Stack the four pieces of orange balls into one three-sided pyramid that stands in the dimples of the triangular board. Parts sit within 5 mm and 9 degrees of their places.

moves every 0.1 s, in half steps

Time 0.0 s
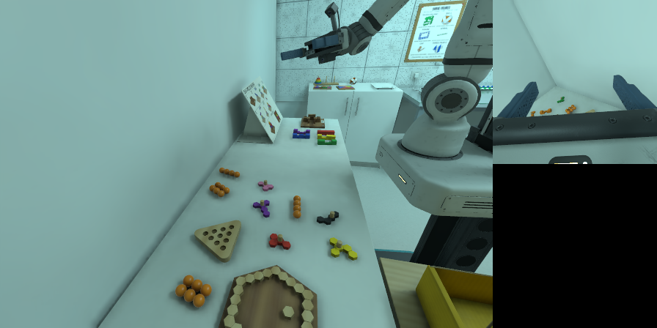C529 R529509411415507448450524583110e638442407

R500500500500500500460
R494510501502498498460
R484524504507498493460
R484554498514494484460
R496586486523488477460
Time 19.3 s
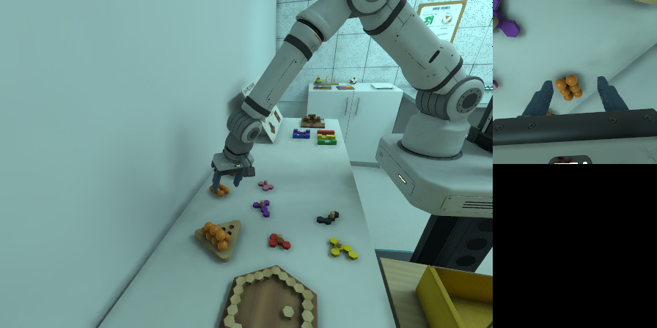C529 R475602398468592523419486443064e558481395

R495520557541458487500
R494522537523476491500
R494520521511490495500
R497512508
hold
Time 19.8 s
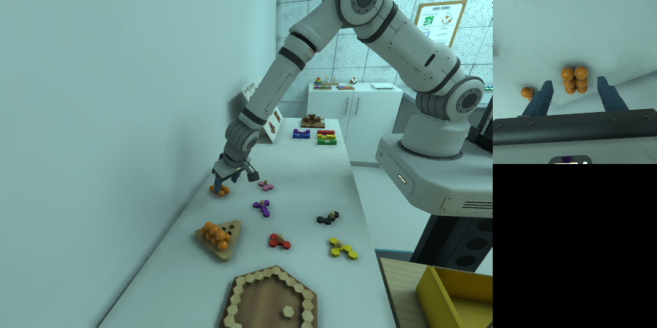C529 R474607404469590532428500430064e554486395

hold
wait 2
R495516507
R489534513
R488544516
R489540513500500500491
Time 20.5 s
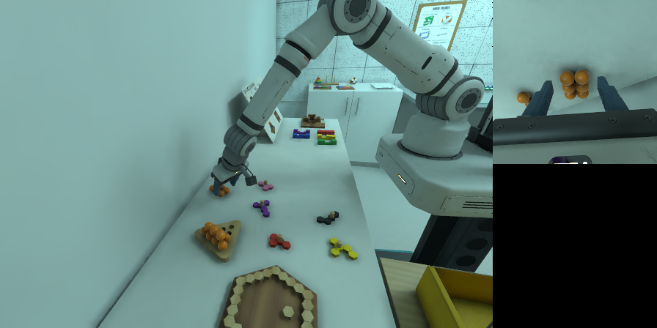C529 R472612407469590532428500430064e551490396

R491528511
R493516507
R496508502
R500502500
hold
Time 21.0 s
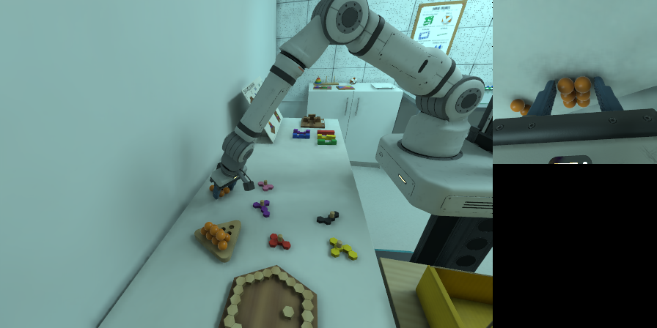C529 R471617408469589532428500430055e549494397

R502498502500500500483
hold
R500500500
hold
hold
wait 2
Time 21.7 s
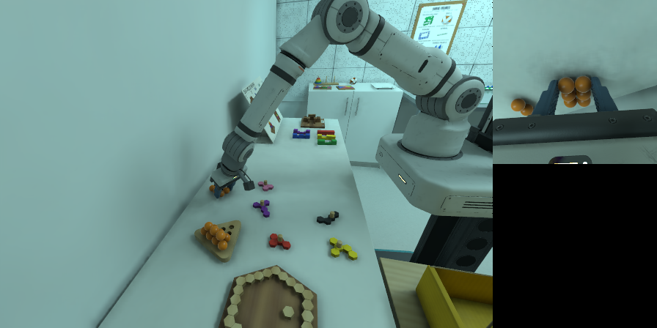C529 R471617408469589532428501430046e549494397

hold
R500486500498500502500
R500468500
R500440500498500504500
R502424496497504506500
R502428482489514509500
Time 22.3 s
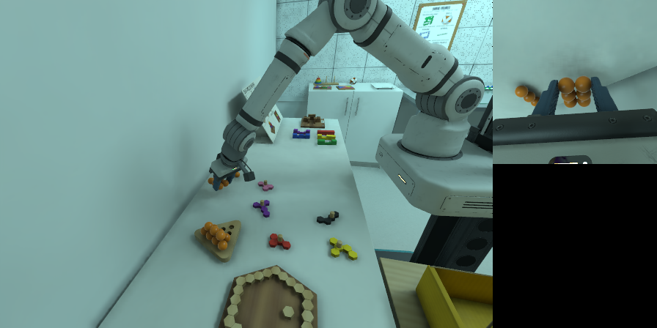C529 R471609408467589531428498430046e554486398

R504448463477526513500
R503468437459544515500
R502480417445560515500
R505484403435570512500
R506484395428574508500
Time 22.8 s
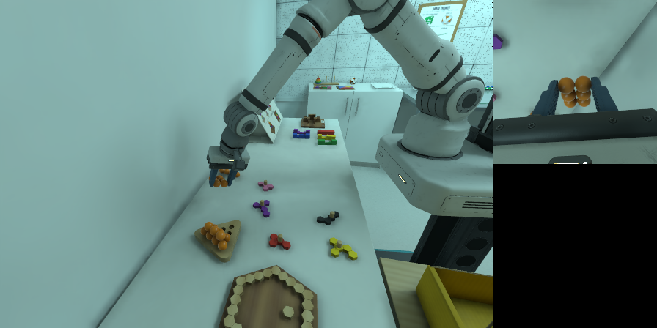C529 R471598391465593512409470472046e559480395

R505482393426576503500
R506482395427576495500
R504482395428574488500
R504486399432570484500
R504494415444558484500
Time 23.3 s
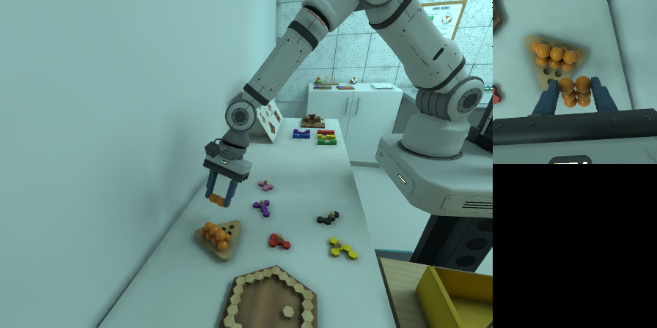C529 R472594368466592480413477544046e561478393

R502506435460544485500
R501516462477526489500
R500518482489512493500
R502512496
hold
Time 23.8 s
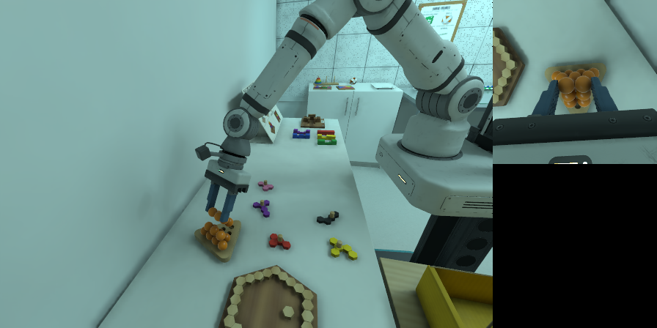C529 R473596356467588466428500569046e559481391

R502500500
R500500500
hold
R500506500
R500518500
R498528498
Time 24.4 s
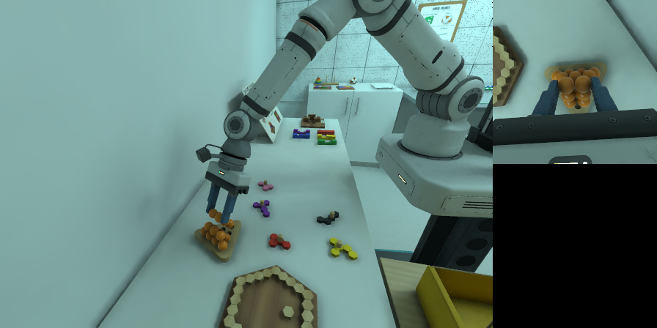C529 R473598356467588466428500569046e558482391

R498530496
R497524494
R498514496
R498506498
hold
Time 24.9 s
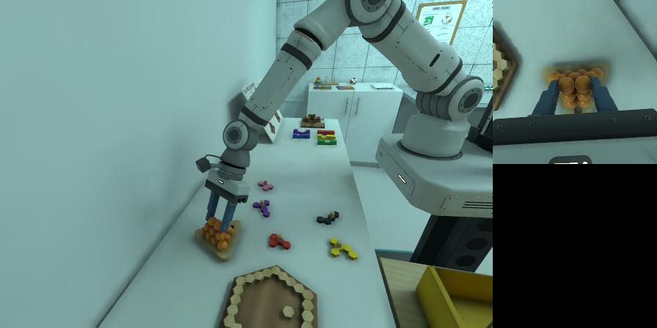C529 R472603355467588466428500569046e556486390

hold
R500502500500500500510
hold
hold
hold
hold
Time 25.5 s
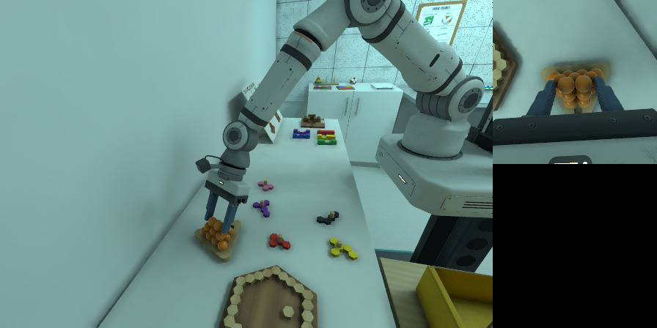C529 R472604355467588466428500569056e555486390

R500498500
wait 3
R505486505
R511472511
R517456522502498502500
R522452534507494505484
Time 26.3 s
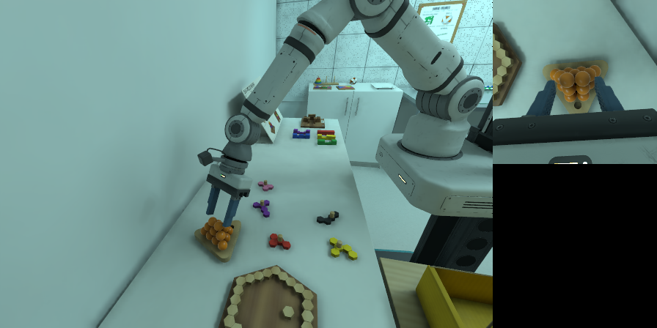C529 R474599357467588466428499569056e558482391

R520468554519478510500
R519490576536460514500
R516510605552440518500
R519514625563428521500
R520516633569420518500
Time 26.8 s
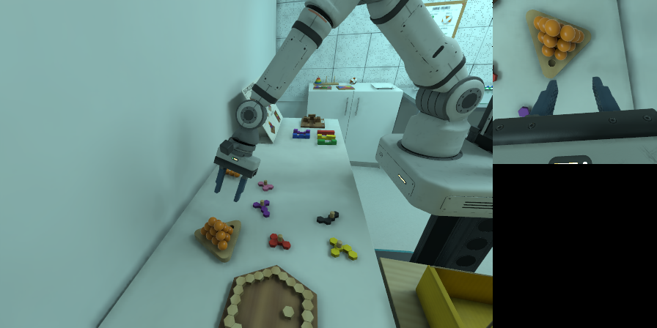C529 R479596379464592484410471531045e563474398

R520516633568418512500
R517516627565422504500
R518516621561426501500
R518516619558426497500
R519516627560424493500
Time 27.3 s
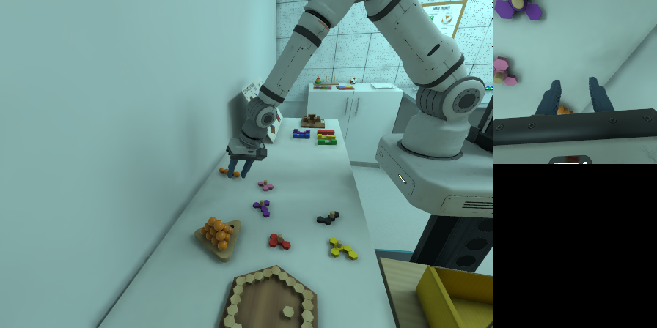C529 R484600410462592509418471451040e564473406

R515518623555428489500
R508522604545440489500
R503526574529460489500
R497524543515480492500
R494518519508492497500
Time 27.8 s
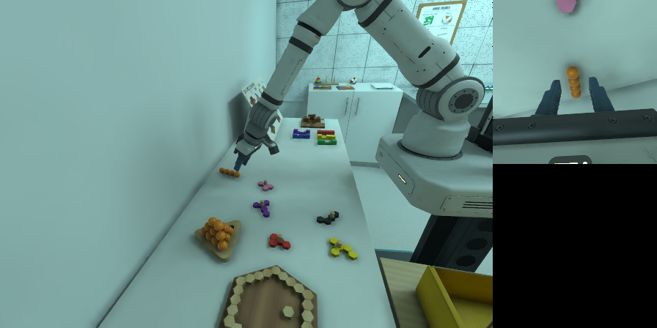C529 R486606433462590522447499415040e561477415

hold
hold
R500500500
hold
hold
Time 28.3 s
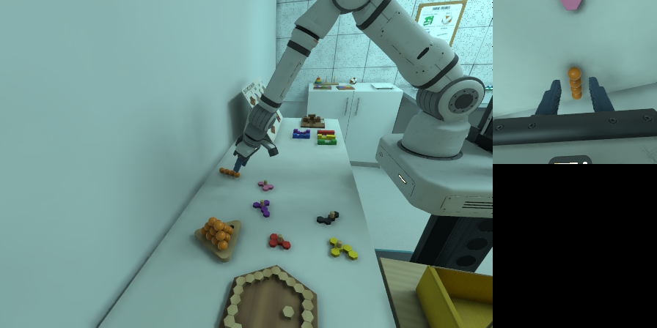C529 R485607433462590523448500414040e560478415

R493516505
R487534510
R483544512
R483540510500500500491
R489526507
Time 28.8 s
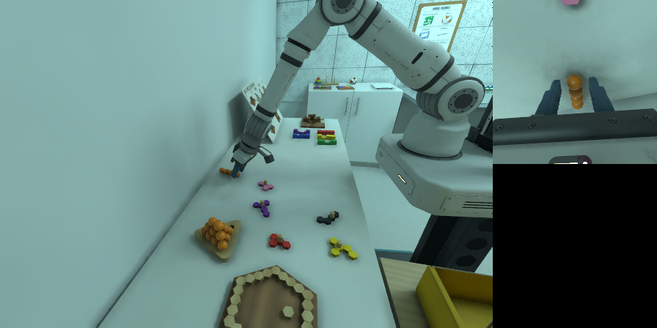C529 R482615435462590523448500414040e555484416

R493518505
hold
hold
hold
R500500500500500500483
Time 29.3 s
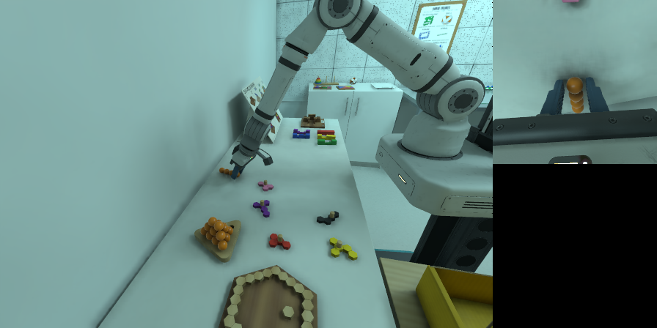C529 R481617436462590523448500414031e553486417

R500500500
hold
hold
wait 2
R500486500500500500490
R500468500500500502500
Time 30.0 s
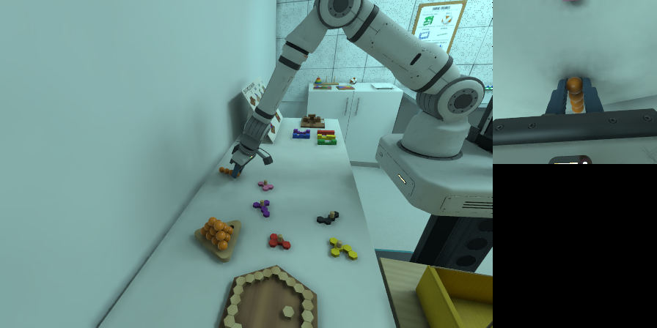C529 R481615436462590523448500414022e554486417

R500440500498502504500
R502424496498504504500
R498424480493510507500
R497440458485520510500
R493460426469538512500
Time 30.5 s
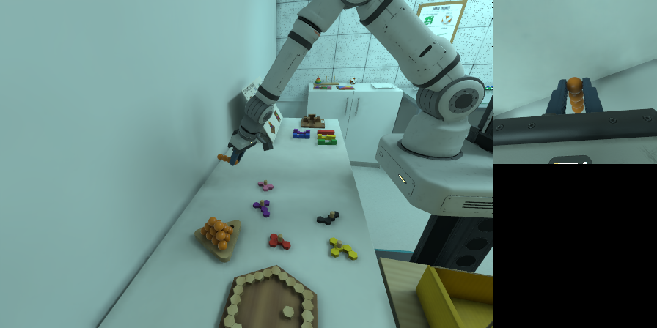C529 R480599430459589521440490421022e562475414

R492472398455554515500
R489480376445566513500
R491480370441570509500
R489482374440568505500
R490482382442564501500
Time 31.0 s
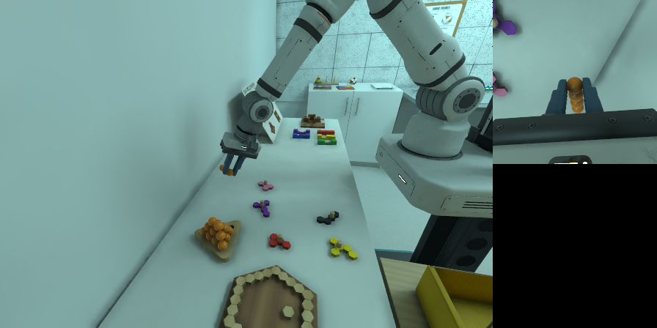C529 R478594403458591504413460472022e565472404

R490482380439564495500
R489480372434570488500
R488480366433572482500
R488478366435570475500
R490486384443560475500
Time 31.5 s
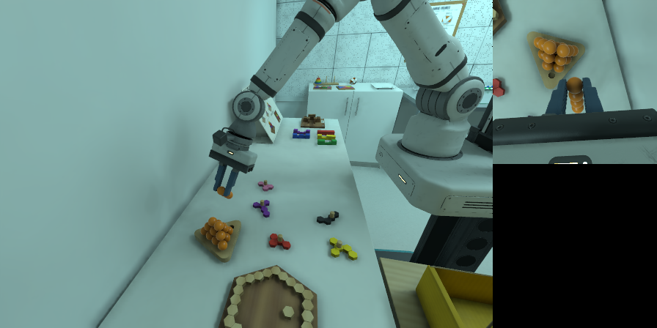C529 R475589371463590478414476546022e565473396

R491498408455548477500
R495510440470532483500
R496518470485516490500
R499516490
R500508500500502498500
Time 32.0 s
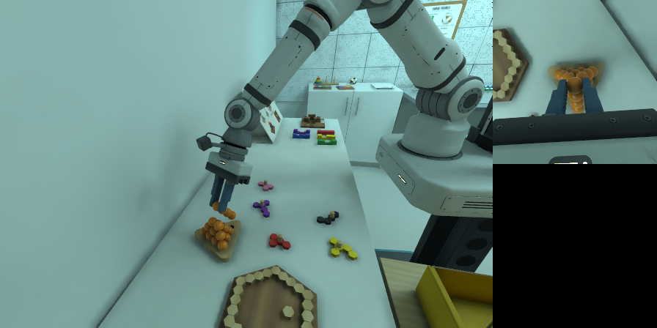C529 R474592357467588465427500569022e561478392

hold
R500498500500500500500
R500500500
hold
hold
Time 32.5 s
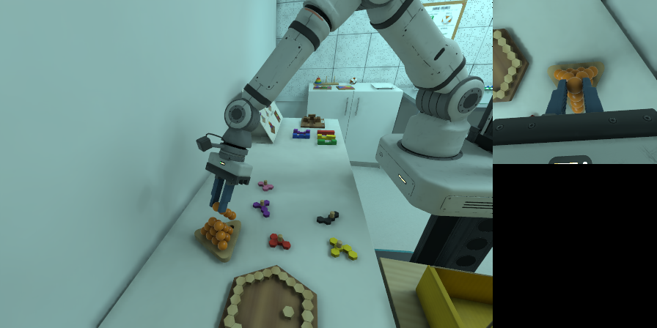C529 R474592357467588466428500569022e561478392

R500512500
R500526500
R498532498
R495526495
R495518495
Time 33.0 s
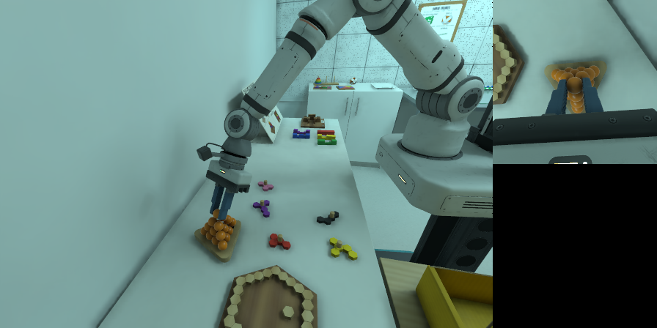C529 R473598357467588466428500569022e559481391

R498512496
R498504498
hold
R500500500
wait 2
R500500500500500500510
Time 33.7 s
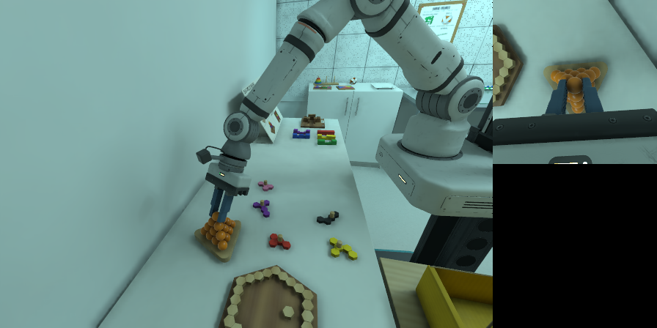C529 R473599356467588466428500569022e558482391

hold
hold
hold
R504492504500500500540
R507482507500500500540
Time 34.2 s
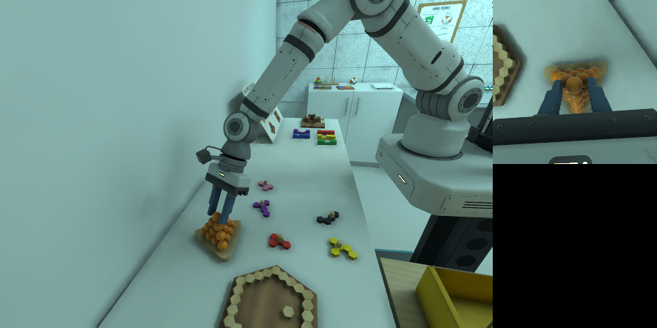C529 R473598356467588466428500569040e558482391

R514460514500500502540
R523438523500500502540
R532418530500500500540
R534410536500500498540
R532414534500500498533
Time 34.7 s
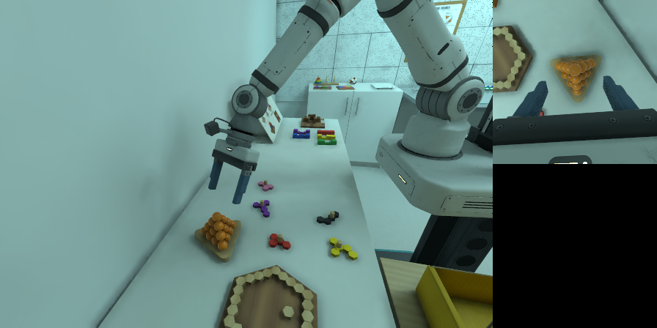C529 R479583363467588465428500569085e568470396

R528428529
R520448520500500500500
R514466512
R507482507
hold
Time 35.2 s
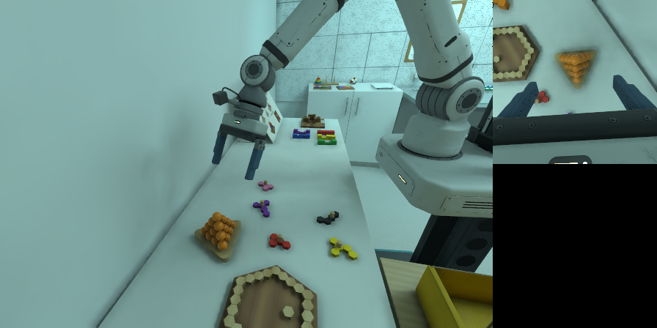C529 R484570367467588465428500569109e577462399

hold
hold
hold
hold
hold
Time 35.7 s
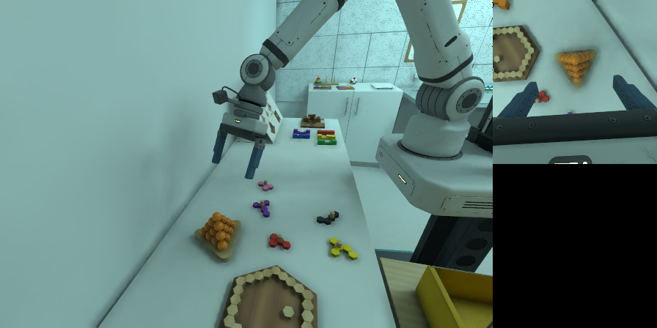C529 R484570367467588465428500569109e577462399

hold
hold
hold
hold
hold
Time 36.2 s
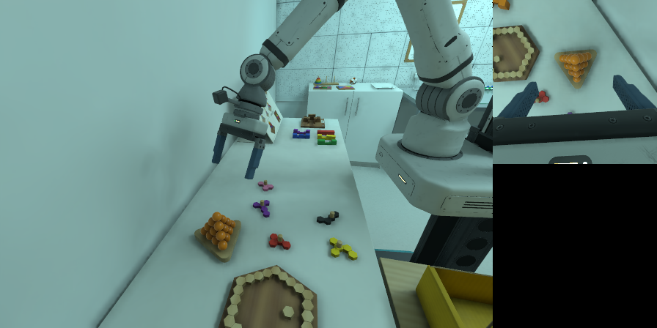C529 R484570367467588465428500569109e577462399

done
